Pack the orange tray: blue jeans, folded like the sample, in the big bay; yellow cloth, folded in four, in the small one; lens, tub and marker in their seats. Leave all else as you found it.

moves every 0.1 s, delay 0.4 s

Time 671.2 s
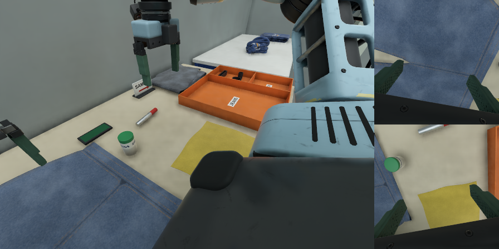C541 R483542349500600500553500585110e559495338 L423560278501600500553500584110e411516202 E442540

R515499546503508503500
R515498545503508503500
R515499545503509503500
R514499545504509503500
R514499546504508503500
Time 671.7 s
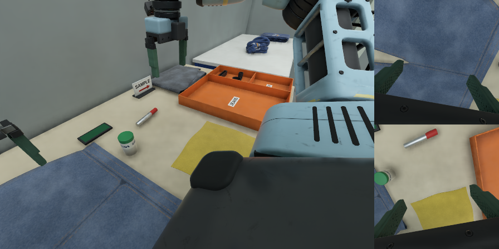C541 R489542366496600503562499579110e563499340 L423560278501600500553500584110e411516202 E442540

R514498545504508503500
R515498545503508503500
R515499545503508502500
R514499546504508502500
R513498545504508503500
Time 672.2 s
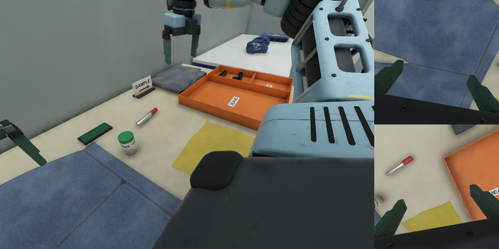C541 R497541391492599510573499568110e563502342 L423560278501600500553500584110e411516202 E442540

R513498544504508503500
R512498540503507503500
R510498535503506502500
R508499529503505502500
R504499516502503501500
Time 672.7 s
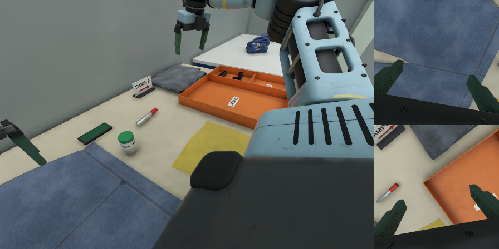C541 R505540415489598517583500556110e555505345 L423560278501600500553500584110e411516202 E442540

R501500505
hold
R499500500
hold
hold
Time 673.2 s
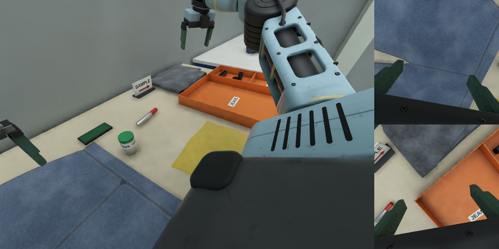C541 R509540427488597521587500550110e544508347 L423560278501600500554500584110e411516202 E442540

hold
B500503500
B500506500
B500510500
B500514500
B500518500
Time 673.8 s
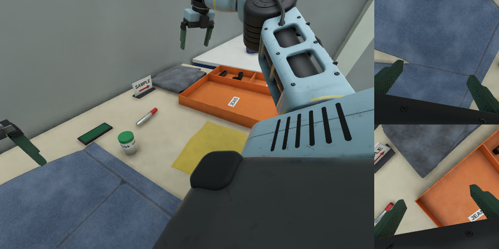C541 R509540427488597521587500550110e543508347 L423560278501600500553500584110e411516202 E442540

B500522501
B500525501
B500527500
B500530500
B500533500
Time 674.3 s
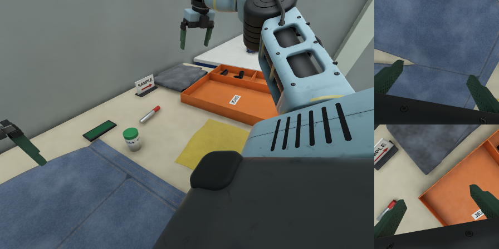C541 R509540427488597521587500550110e543508346 L423560278501600500553500584110e410516201 E442540

B500535501
B500536501
B500537501
B500538500
B500539500
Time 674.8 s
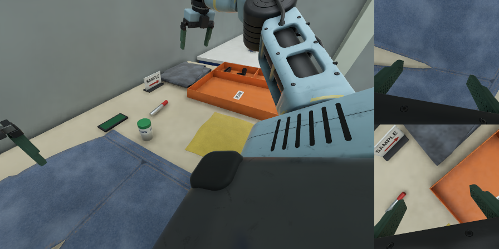C541 R509540427488597521587500550110e542508345 L423560278501600500553500585110e410516201 E442540

B500539501
B500539501
B500538501
B500536500
B500535500
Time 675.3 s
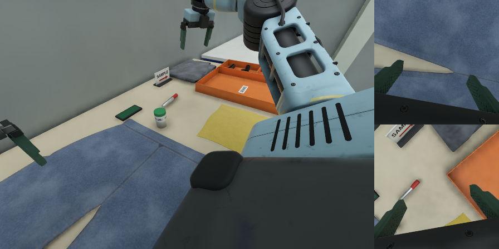C541 R509540427488597521587500550110e542508345 L423560278501600500553500584110e410516201 E442540

B500533500
B500531501
B500528501
B500525500
B500522500
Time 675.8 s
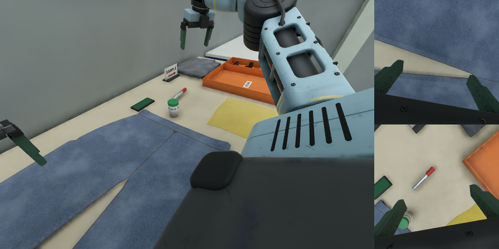C541 R509540427488597521587500550110e543508346 L423560278501600500553500584110e410516201 E442540

B500519500
B500516500
B500512500
B500508501
hold
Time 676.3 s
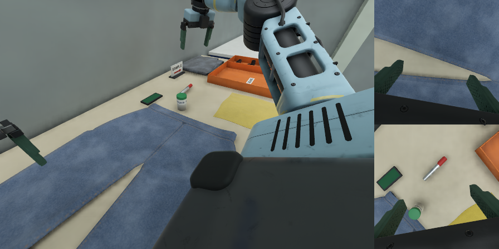C541 R509540427488597521587500550110e543508346 L423560278501600500553500584110e410516202 E442540

hold
hold
hold
hold
hold
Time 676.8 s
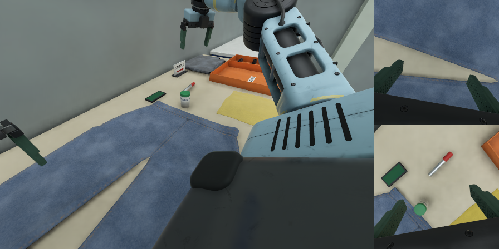C541 R509540427488597521587500550110e544508347 L423560278501600500554500584110e411516203 E442540

E509501
E531503
E563505
E596507
E624510
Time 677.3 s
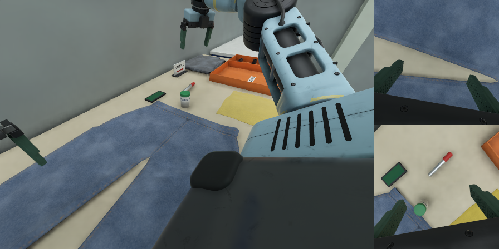C541 R509540427488597521587500550110e544508347 L423560278501600500554500584110e411516203 E442540

E644511
E654512
E653512
E641511
E620510
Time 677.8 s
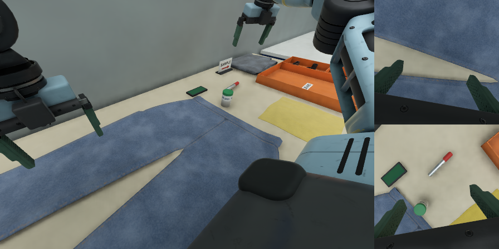C543 R590539405498597524600500509110e589508318 L451559305500600500584500555110e408515242 E467542

E590507
E555504
hold
hold
hold
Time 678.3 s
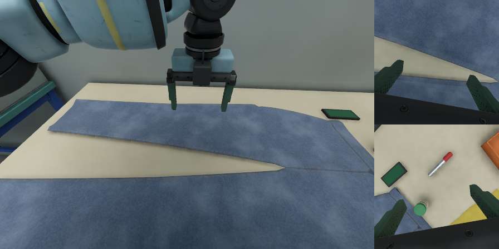C546 R688538295515597519579500438110e627506232 L518558318500600499598500482110e443514301 E510545

hold
hold
hold
R490505508500499500495 L486502513501500500495
R481511516500497500490 L471505526503500499490
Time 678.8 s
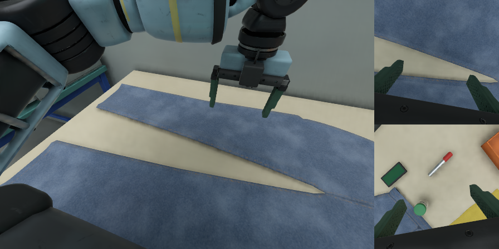C547 R695537268517597517569500428110e626506215 L530558315500600499595500469110e454514308 E518546

R476512520500496500500 L464506532504500498500
R476512520500496500486 L464506532504500499496e465504505
R477513519500497500500 L466506531503500499500e467503503
R477514519500497500481 L466505531503500499495
R477512520500496500500 L465505531504500499500
R476512520500496500495 L465506532504500499495
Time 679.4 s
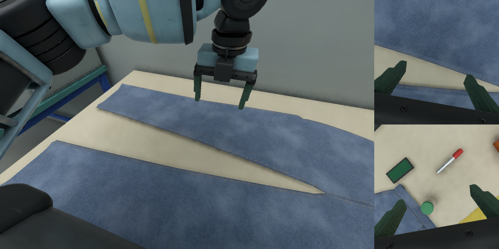C547 R686542276517597517573500432110e627505210 L517560327502600504595500469096e440516311 E518546

R476513520500496501500 L466506532504500499500
R477513520501496501495 L466506531504500499495e474505498
R477513520501496500500 L465505531504500499500e475504497
R477513520500497500496 L465505531504500499496e475506496
R476513520500497500500 L465506531504500499500e479507497
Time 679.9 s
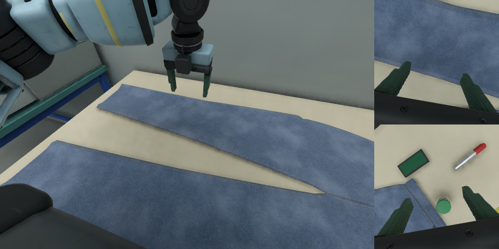C547 R674549287516597518577500437086e627504210 L498563344504599511595500469086e424520312 E518546

R477512520500496500495 L466506532504500499495e481508497
R477512519500496500500 L466505531503500499500e482507496
R477513519500496500495 L466505531504500499495e485506497
R477513520500497500500 L465505531504500499500e485506496
R477513520500497501495 L465505531504500499495
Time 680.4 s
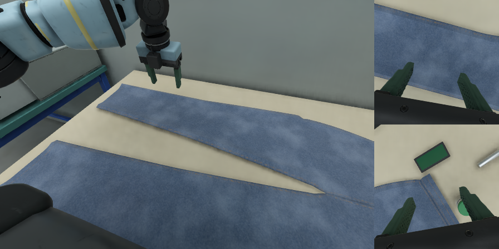C547 R661556297514597520581500442072e625504215 L479566361506598518595500468072e412523310 E518546

R476512520501496500500 L466506531504500499500
R478514519500496500500 L467507530504500499500
R483520518 L471512526
R488526516 L476517520
R490529515 L480521517
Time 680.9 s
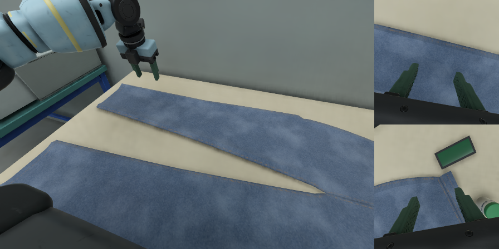C547 R649563308513597521585500447062e623504222 L461569378508597524595500468062e404527309 E518546

R491529515e500515514 L480521517e501507501
R491529514e501517514 L479521518
R492527513e501518512 L481520516
R495517509e500512508 L488513509
R498506503e500504502 L496504503
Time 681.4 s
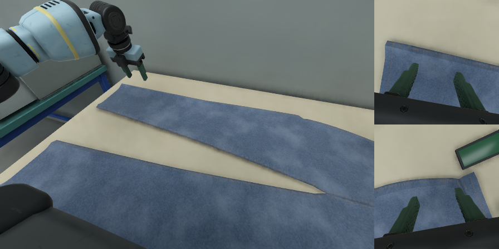C547 R641576317512597520586500449062e621509231 L448578390509596526595500468062e403532309 E518546

hold
hold
hold
hold
R500506501 L500506501
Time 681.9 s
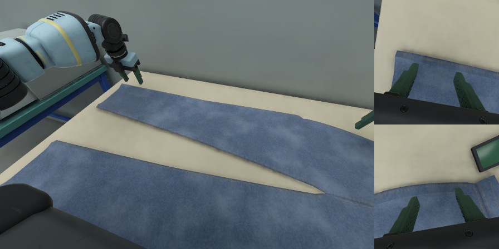C547 R639584320512597521586500449062e621514235 L442584394509596526595500468062e404535310 E518546

R500513501 L500513501
R500518501 L500517501
R500517501 L500516501
R500516501 L500516501
R500515501 L500515501
R500510500 L500509501
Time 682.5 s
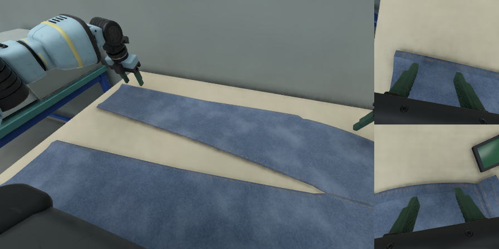C547 R639587321512597520586500449062e621516236 L442587394509596526595500468062e404537310 E518546

L500503500
R500500500
hold
R500501500 L500501500
R501502500501499500500 L500503500
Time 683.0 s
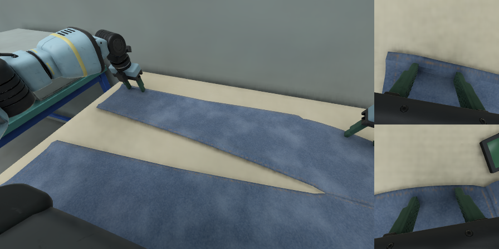C547 R639594321512597520586500449062e622518237 L442594395509596526595500468062e405539310 E518546

R501504500 L500504499
L500504499499501500500
hold
hold
hold
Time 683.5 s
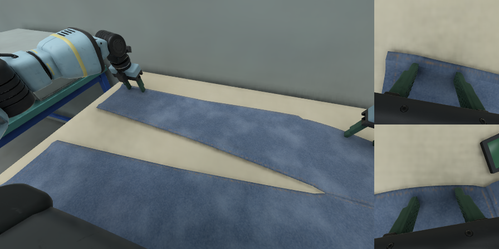C547 R639595321512597522586500450062e622519237 L442594395509596527595500468062e404540310 E518546

R500504500500500500494 L501504500500500500494
R499504501500500500490 L502504500500500500490
R498504501499500500492 L503504499499500500490
R498504502499500500490 L503504499499500500490
R498504502
R498504502500500501492 L502504500500500501492
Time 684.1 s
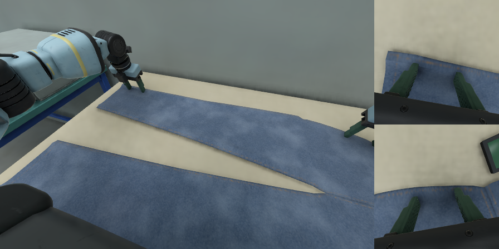C547 R639595321512597522586500449052e622518237 L443594394509596526595500467052e405540310 E518546

R497504502 L503504500
R498504502500500500493 L503504499499500500493
R497504502 L503505499
R498504502500500500492 L502505500500500500493
R498504502 L503505499
